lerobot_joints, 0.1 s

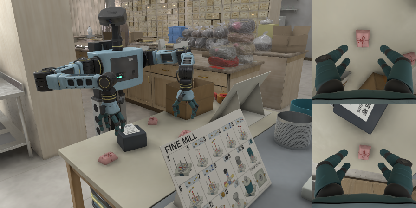R joints 89 71 -87 109 -90 92 -156, 448 -327 937, 0 0 -100, 97 24 0, 71, tips 19 -44 131, 19 43 131, -19 43 131, -19 -44 131. L joints 97 14 -102 68 -79 84 -104, 548 52 927, -1 0 -100, -92 -39 1, 71, tips 19 44 131, 19 -44 131, -19 -44 131, -19 44 131. Torso joints 663. Base. Camera 1337 -851 1396, -71 63 -33, 67 74 -3
{"right_j1.pos": 88.6, "right_j2.pos": 71.2, "right_j3.pos": -87.1, "right_j4.pos": 108.6, "right_j5.pos": -90.3, "right_j6.pos": 91.5, "right_j7.pos": -156.4, "right_grip.pos": 64, "right_thumb_x.pos": 18.5, "right_thumb_y.pos": -44.0, "right_thumb_z.pos": 130.7, "right_index_x.pos": 18.6, "right_index_y.pos": 43.4, "right_index_z.pos": 131.2, "right_middle_x.pos": -18.6, "right_middle_y.pos": 43.5, "right_middle_z.pos": 131.0, "right_ring_x.pos": -18.6, "right_ring_y.pos": -43.6, "right_ring_z.pos": 131.0, "left_j1.pos": 97.4, "left_j2.pos": 14.1, "left_j3.pos": -102.2, "left_j4.pos": 67.9, "left_j5.pos": -79.1, "left_j6.pos": 83.6, "left_j7.pos": -104.4, "left_grip.pos": 64, "left_thumb_x.pos": 19.0, "left_thumb_y.pos": 43.5, "left_thumb_z.pos": 130.7, "left_index_x.pos": 18.6, "left_index_y.pos": -43.7, "left_index_z.pos": 131.0, "left_middle_x.pos": -18.6, "left_middle_y.pos": -43.6, "left_middle_z.pos": 131.0, "left_ring_x.pos": -18.6, "left_ring_y.pos": 43.7, "left_ring_z.pos": 131.1, "t1.pos": 663.3, "forward.pos": 0.0, "left.pos": 0.0, "turn_left.pos": 0.0}

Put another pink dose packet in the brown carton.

{"right_j1.pos": 87.7, "right_j2.pos": 72.9, "right_j3.pos": -88.9, "right_j4.pos": 101.9, "right_j5.pos": -91.0, "right_j6.pos": 88.9, "right_j7.pos": -157.8, "right_grip.pos": 64, "right_thumb_x.pos": 18.5, "right_thumb_y.pos": -44.2, "right_thumb_z.pos": 130.7, "right_index_x.pos": 18.6, "right_index_y.pos": 43.6, "right_index_z.pos": 131.2, "right_middle_x.pos": -18.6, "right_middle_y.pos": 43.8, "right_middle_z.pos": 131.0, "right_ring_x.pos": -18.6, "right_ring_y.pos": -44.0, "right_ring_z.pos": 131.0, "left_j1.pos": 96.4, "left_j2.pos": 12.2, "left_j3.pos": -102.3, "left_j4.pos": 65.2, "left_j5.pos": -79.7, "left_j6.pos": 82.5, "left_j7.pos": -106.6, "left_grip.pos": 64, "left_thumb_x.pos": 18.9, "left_thumb_y.pos": 43.7, "left_thumb_z.pos": 130.7, "left_index_x.pos": 18.6, "left_index_y.pos": -44.6, "left_index_z.pos": 131.0, "left_middle_x.pos": -18.6, "left_middle_y.pos": -44.0, "left_middle_z.pos": 131.0, "left_ring_x.pos": -18.6, "left_ring_y.pos": 44.0, "left_ring_z.pos": 131.0, "t1.pos": 663.9, "forward.pos": -0.1, "left.pos": 0.0, "turn_left.pos": 0.0}
